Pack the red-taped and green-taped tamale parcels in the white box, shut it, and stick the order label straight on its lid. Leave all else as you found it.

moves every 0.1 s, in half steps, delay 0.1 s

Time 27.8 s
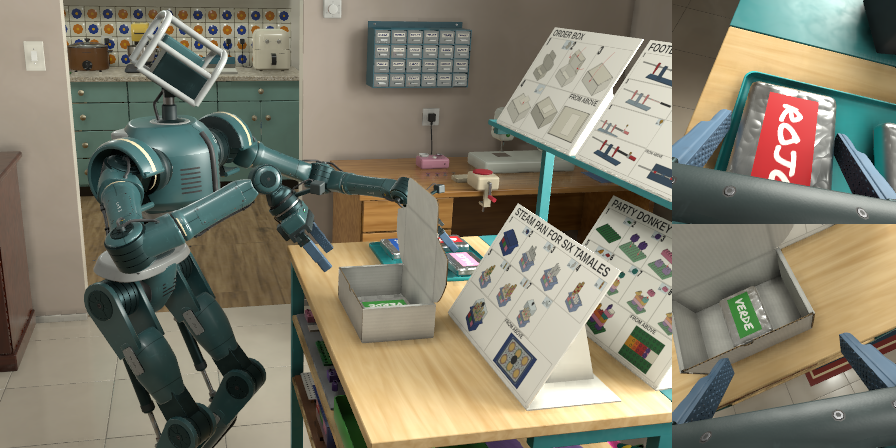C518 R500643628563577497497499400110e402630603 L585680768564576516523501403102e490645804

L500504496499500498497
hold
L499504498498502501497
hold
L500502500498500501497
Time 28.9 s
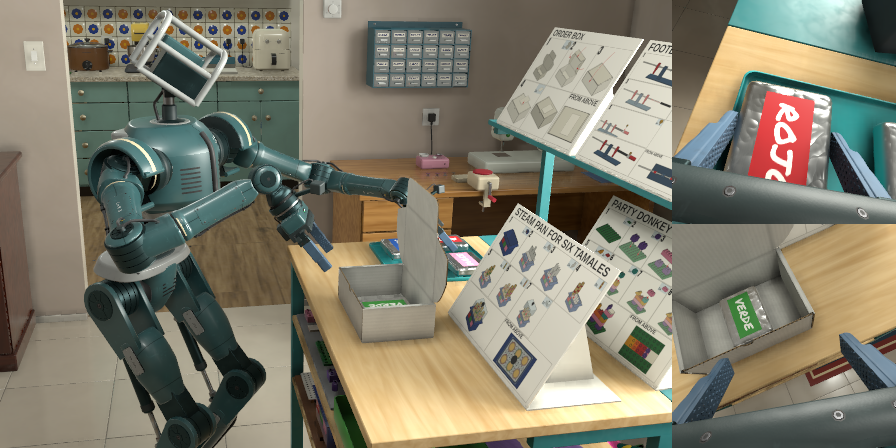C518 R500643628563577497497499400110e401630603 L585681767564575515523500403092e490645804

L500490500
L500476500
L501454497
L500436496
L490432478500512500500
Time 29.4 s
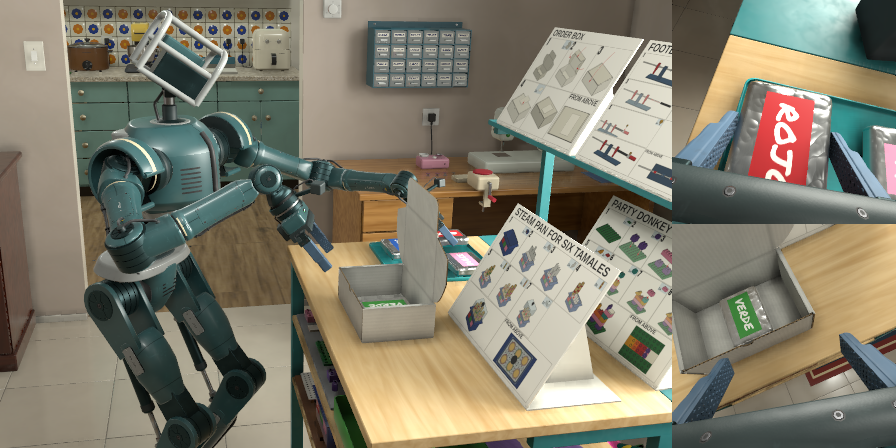C518 R500643628563577497497499400110e402630603 L585674767564576515523500403091e491643804

L472446447500532500500
L460460428500544500500
L458470425500546500500
L466476437500540500500
L475482452500530500500
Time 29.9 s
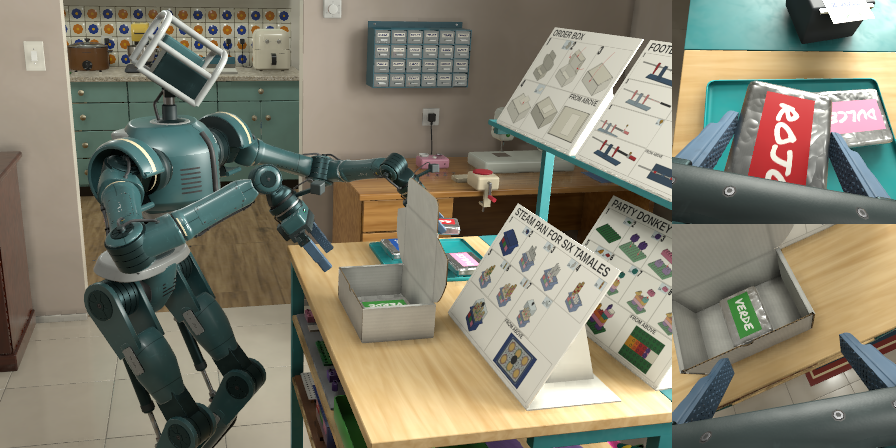C518 R500643628563577498497499400110e402630603 L577662752565576494491500400091e491640807

L485488470500518500500
hold
L498498497
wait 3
B500498502
B501494504
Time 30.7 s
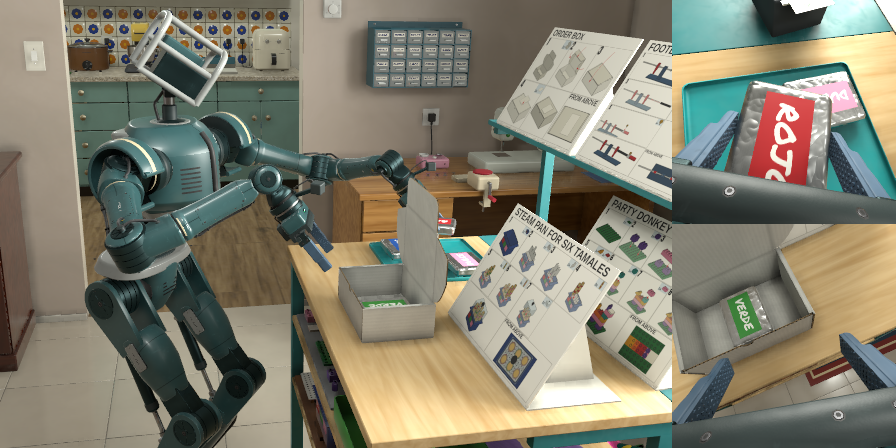C518 R500643628563577497497499400110e402630603 L574660747564576487480500402091e491640808

B501491507
B502488509
B503486511
B503483513
B503480516
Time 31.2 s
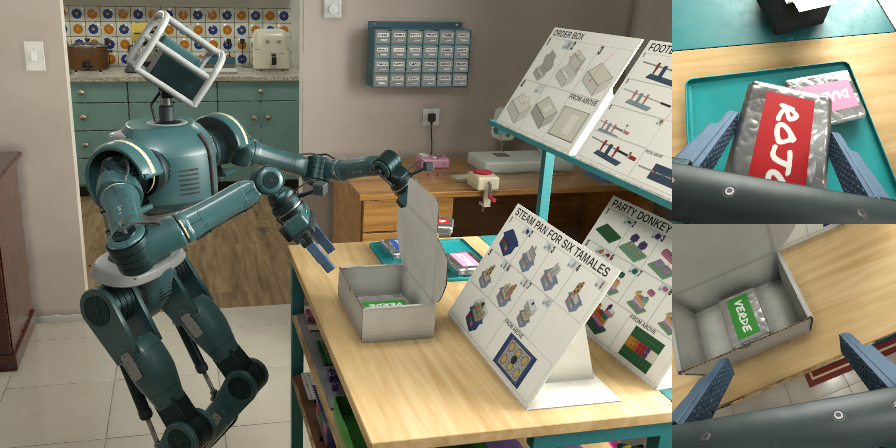C518 R502643626563577499500499400110e404630599 L572660747564576489483500402091e488640806

B504477518
B505475519
B505473521
B505471523
B505469524
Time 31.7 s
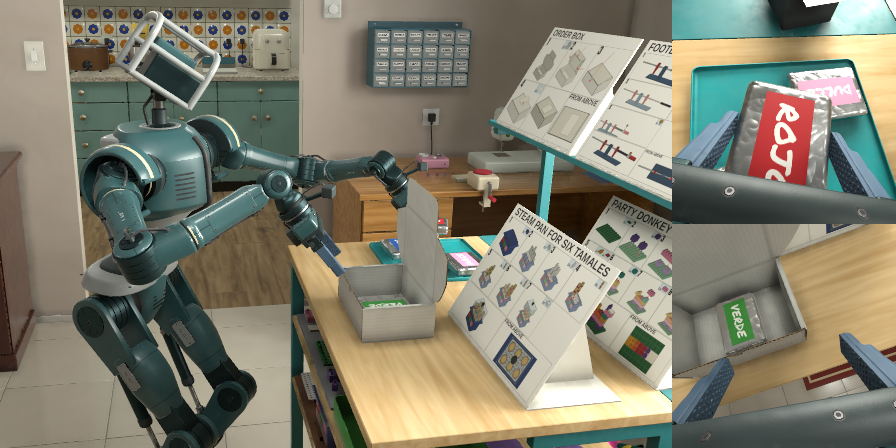C518 R506643621563578503507499400110e410630588 L568661747565576493489500401091e480640800

B506467525
B507466527
B507464528
B507463529
B507462530
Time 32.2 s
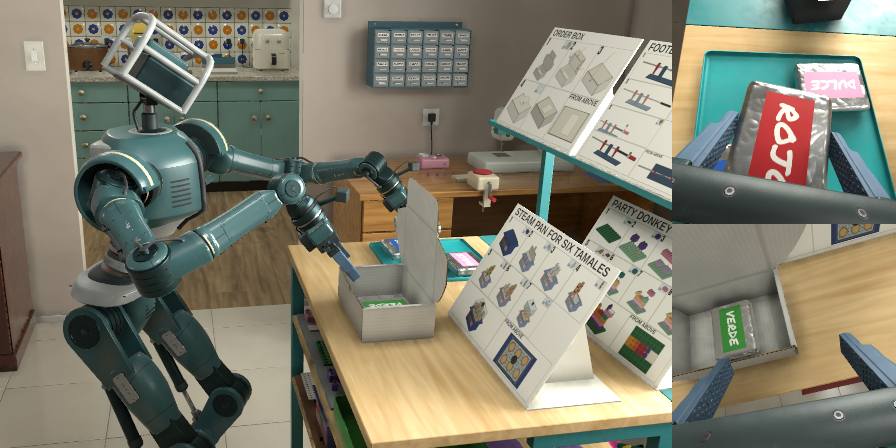C518 R513643616562578510517499401110e421630573 L563661746565576500499500400091e469640791

B507462530
B507460531
B508460531
B508460531
B508460531
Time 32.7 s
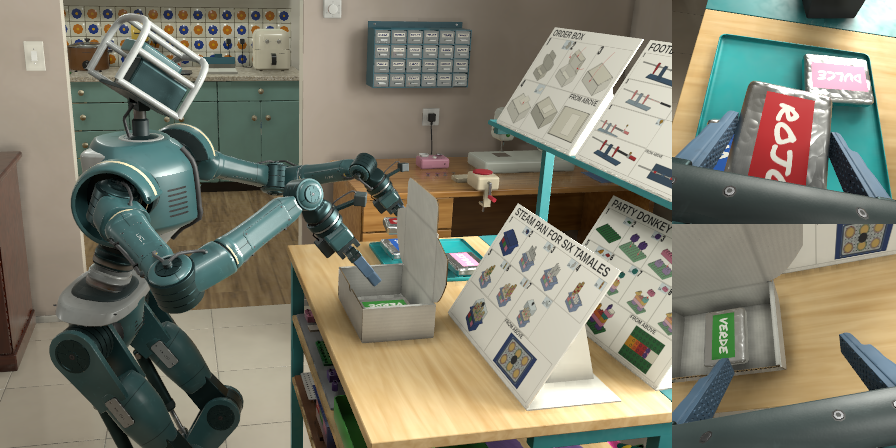C518 R521643609561577517528499404110e435630556 L556660745565576507510500401091e458640778

B507460531
B507461531
B507462530
B507463529
B507464528
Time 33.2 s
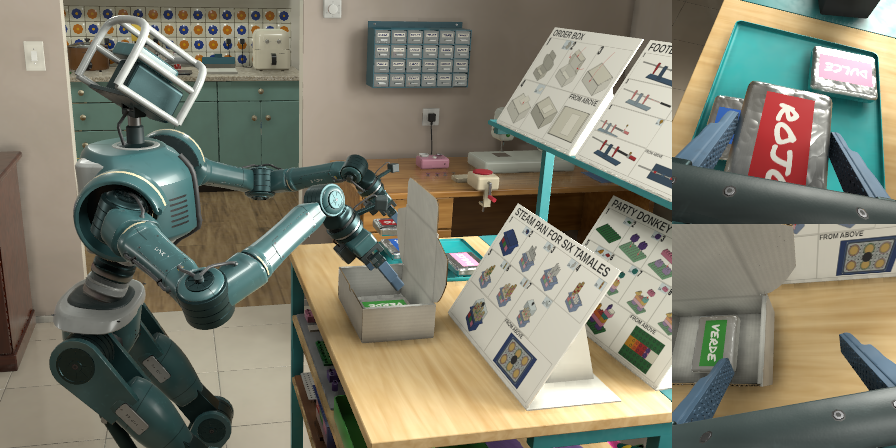C518 R530643604559577524539499408110e450630542 L549660743564576514522500402091e448640765

B507465527
B506467525
B506469524
B505471523
B505473522
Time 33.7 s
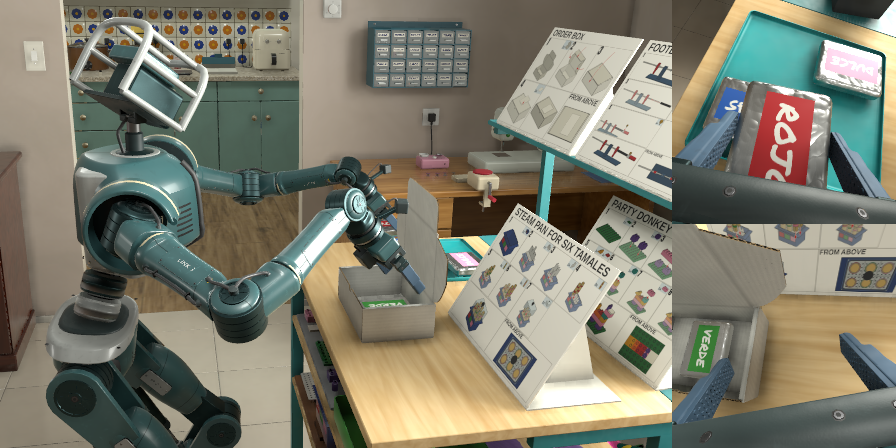C518 R539643601556577529548499412110e465630531 L544660741562576521531500405091e441640753

B504475519
B504478517
B504480515
B503483514
B502486511
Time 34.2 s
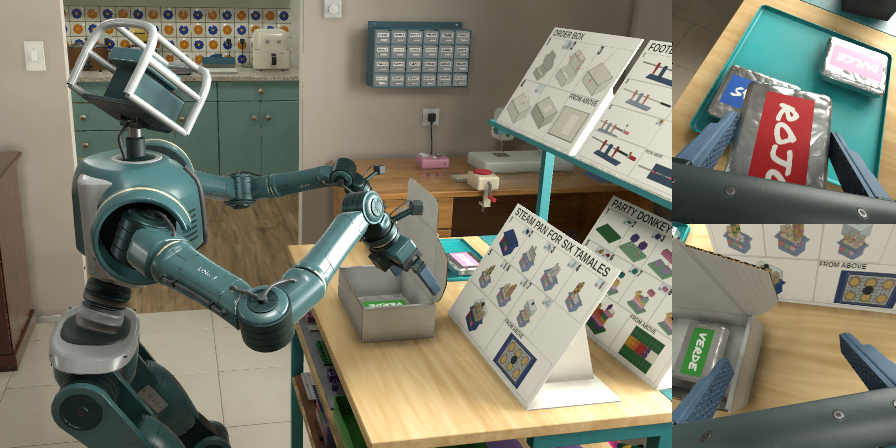C518 R545643599554577533554499416110e477630524 L540660739560576525538500407091e437640743

B502488509
B502491507
B501494505
hold
hold
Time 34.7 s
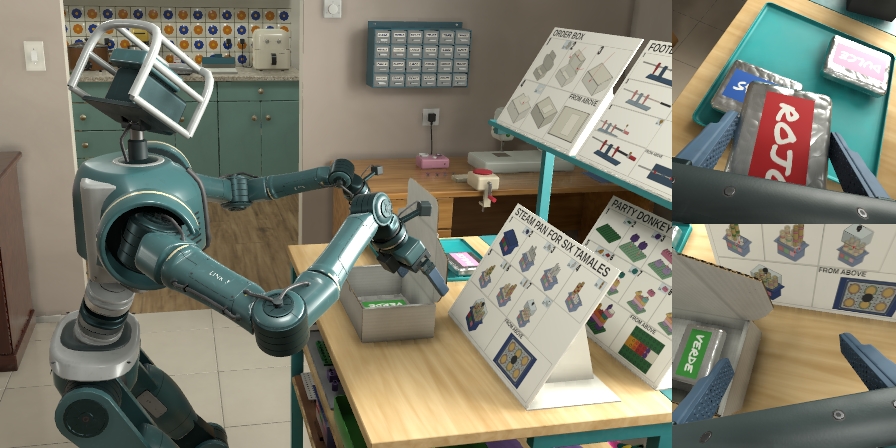C518 R548643598553578535556499417110e482630521 L538660738560576527541500409091e435640739

hold
hold
hold
L477492481500502500500
L454486457
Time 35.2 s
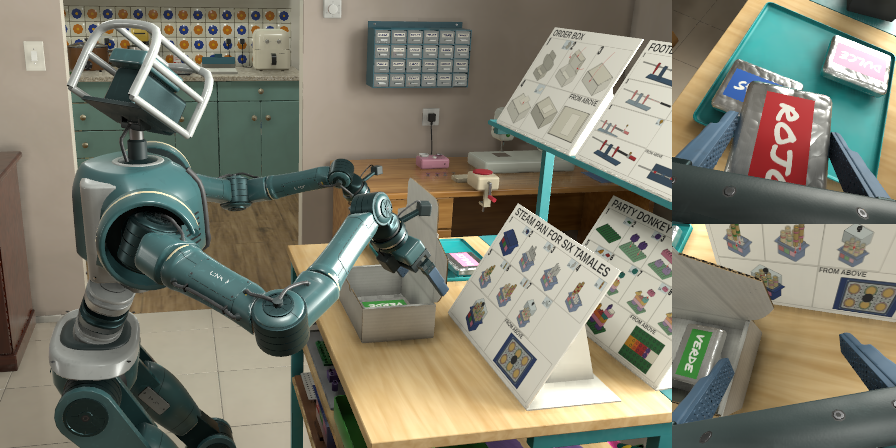C518 R548643598553577535556499417110e482630521 L538660738560576527541500409091e435640739

L435480436500504500500
L429478421500506500500
L432476410500506500500
L443474401497508499500
L460474391497508499500
